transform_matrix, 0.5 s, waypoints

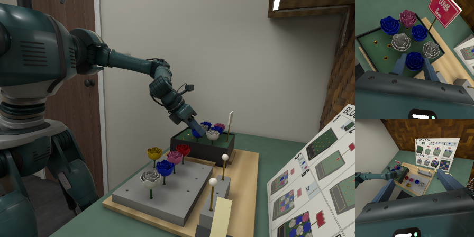R 396 -232 492, 69 52 -50, 54 -83 -12, 110. L 549 199 121, 54 41 -74, 64 -76 4, 43. Base. Camera 689 -475 322, -30 93 -23, 95 32 4
right matrix: 0.478 0.539 0.693 0.396 0.182 -0.833 0.522 -0.232 0.859 -0.124 -0.497 0.492; gripper: 0.110
left matrix: 0.546 0.643 0.537 0.549 0.495 -0.765 0.412 0.199 0.676 0.041 -0.736 0.121; gripper: 0.043
base: 0.000 0.000 0.000

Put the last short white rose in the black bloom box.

right matrix: 0.479 0.539 0.693 0.397 0.182 -0.833 0.522 -0.232 0.859 -0.124 -0.497 0.492
left matrix: 0.558 0.633 0.536 0.548 0.488 -0.773 0.405 0.198 0.671 0.035 -0.741 0.125; gripper: 0.058
